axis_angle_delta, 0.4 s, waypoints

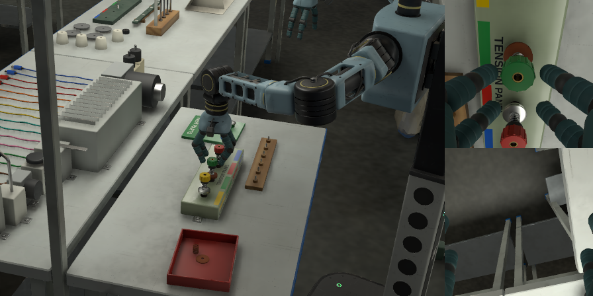R 426 -204 285, 0 0 -100, 0 100 0, 112, tips 19 -66 131, 19 66 131, -19 66 131, -19 -66 131. L 400 425 105, 0 0 -100, 95 32 0, 33, tips 19 25 131, 19 -25 131, -19 -24 131, -19 24 131. Base. Camera -331 1830 981, 40 -79 -47, -88 -48 6

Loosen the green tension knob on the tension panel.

right rotation: 0.50 -0.86 0.02 0.1
left position: -2.0 0.5 0.0; rotation: 0.00 0.00 -1.00 64.9; gripper: 3.3; thumb: 0.0 0.0 0.0; index: 0.0 0.0 0.0; middle: 0.0 0.0 0.0; ring: 0.0 0.0 0.0
base: 0.0 0.0 0.0
